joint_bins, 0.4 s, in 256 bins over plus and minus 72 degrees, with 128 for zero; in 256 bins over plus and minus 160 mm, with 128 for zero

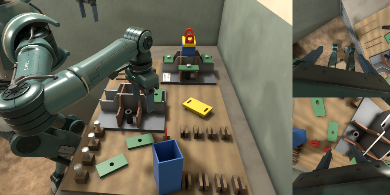R joints 93 118 -85 126 -87 97 14, 220 -492 140, 0 0 -100, 12 99 0, 62. L joints 113 33 -88 104 -68 99 -107, 404 102 267, 0 0 -100, 0 -100 0, 110. Torso joints 321. Base. Camera -110 -890 549, 52 61 -60, 73 -68 -5

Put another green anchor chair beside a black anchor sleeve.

127 145 114 129 119 115 146 145 128 128 128 128 128 129 128 255 126 128 128 128
